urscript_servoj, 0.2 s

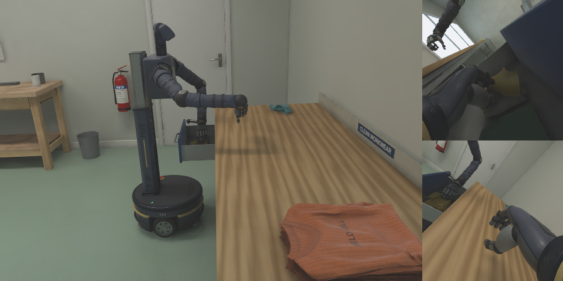R joints 57 57 -52 57 129 -92 -92, 535 -375 917, 1 37 -93, 4 93 37, 38, tips 15 20 124, 21 73 125, 4 74 125, -13 74 122, -28 76 109. L joints 47 38 -117 97 38 14 -1, 267 0 639, 1 -46 -89, -3 88 -46, 8, tips 16 -40 122, 21 -63 126, 3 -62 125, -13 -58 122, -28 -59 109. Torso joints 664. Base. Camera 479 -2319 1490, -5 94 -34, 100 4 -4
servoj([0.9996, 1.0016, -0.9039, 0.9966, 2.2589, -1.6131, -1.6130]) # right
rq_move(154) # right
set_thumb([0.015, 0.020, 0.124]) # right
set_index([0.021, 0.073, 0.125]) # right
set_middle([0.004, 0.074, 0.125]) # right
set_ring([-0.013, 0.074, 0.122]) # right
set_little([-0.028, 0.076, 0.109]) # right
servoj([0.8121, 0.6612, -2.0403, 1.6953, 0.6684, 0.2428, -0.0261]) # left
rq_move(234) # left
set_thumb([0.016, -0.040, 0.122]) # left
set_index([0.021, -0.063, 0.126]) # left
set_middle([0.003, -0.062, 0.125]) # left
set_ring([-0.013, -0.058, 0.122]) # left
set_little([-0.028, -0.059, 0.109]) # left
set_torso([0.664])
set_base([0.000, 0.000, 0.0000])

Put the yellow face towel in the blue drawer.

set_thumb([0.015, 0.021, 0.124]) # right
servoj([0.8143, 0.6623, -2.0440, 1.6927, 0.6673, 0.2478, -0.0236]) # left
rq_move(254) # left
set_thumb([0.017, -0.049, 0.119]) # left
set_index([0.021, -0.053, 0.122]) # left
set_middle([0.004, -0.058, 0.123]) # left
set_ring([-0.013, -0.057, 0.122]) # left
set_base([0.000, 0.000, 0.0003])
